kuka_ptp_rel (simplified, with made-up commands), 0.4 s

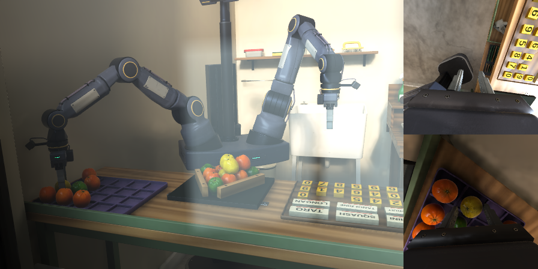R joints 52 40 -14 62 -1 62 23, 329 -690 48, 0 0 -100, -99 -10 0, 61. L joints -27 8 -32 111 -18 62 65, 375 281 183, 0 0 -100, 88 -47 0, 36. Torso joints 532. Base. Camera 1615 -421 443, -97 17 -20, 18 98 -5

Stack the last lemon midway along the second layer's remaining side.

R: PTP_REL {A1 0.16, A2 0.64, A3 0.02, A4 0.06, A5 0.10, A6 -0.61, A7 -0.04}
R: GRIP(53.0)
